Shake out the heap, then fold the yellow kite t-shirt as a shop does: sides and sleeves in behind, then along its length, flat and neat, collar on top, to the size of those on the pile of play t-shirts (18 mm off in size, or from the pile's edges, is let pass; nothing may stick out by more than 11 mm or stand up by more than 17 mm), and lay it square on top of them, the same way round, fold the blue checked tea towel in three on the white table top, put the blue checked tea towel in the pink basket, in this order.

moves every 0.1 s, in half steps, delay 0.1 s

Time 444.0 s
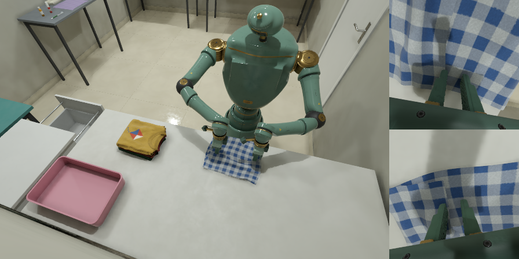C551 R524738400498600495532505595023e483672461 L574738389498600495531506595023e644691414

L501498502
hold
hold
R502500499
hold
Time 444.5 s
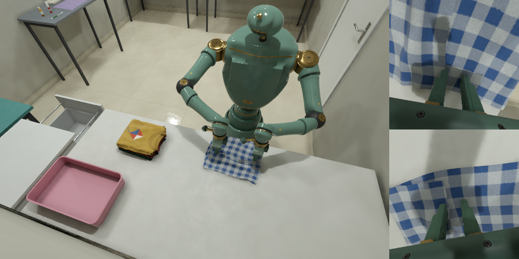C551 R524738400498600495531505595023e483672460 L574738389498600495531506595023e644691414

hold
hold
R500502503497500500500 L499504498
R501506502496500501500 L499508496
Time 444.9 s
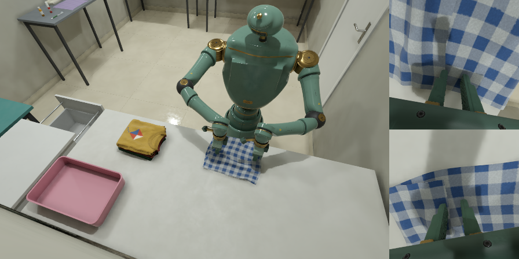C551 R524738400498600495531506595023e483672461 L574738389498600495531505595023e644691414

R500510500496500501500 L498510497
R500508500496500501495 L499510498500500500495
R501504504496500501500
R502500506495500504493 L502502503497500500490
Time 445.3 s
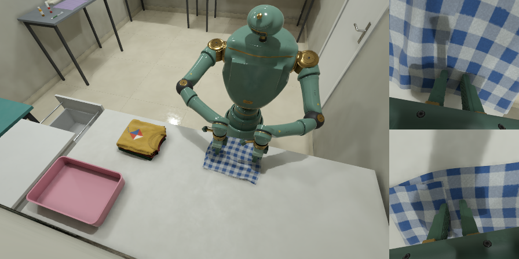C551 R524740400498600491531509595018e482673461 L574740388498600495531505595018e643692415

R502502506495500504500 L502502506496500501500
R501500504496500501497 L502502506496500501496
R502502506496500501500 L502502506497500502500
R502502506496500501497 L502502506497500502497
